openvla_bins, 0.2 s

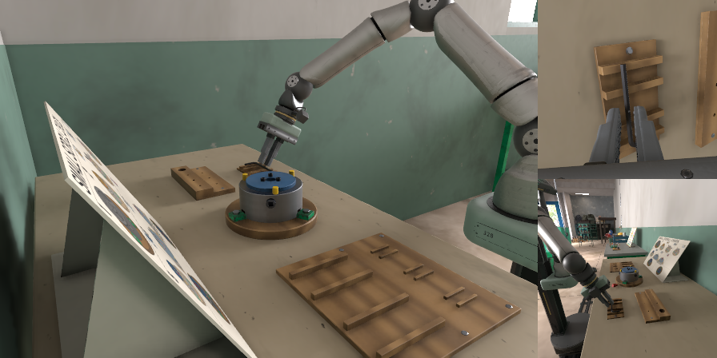R -10 -52 1051, -41 91 7, -76 -31 -57, 12. Camera 348, -2 -94 -35

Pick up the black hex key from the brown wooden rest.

126 132 128 128 128 128 29
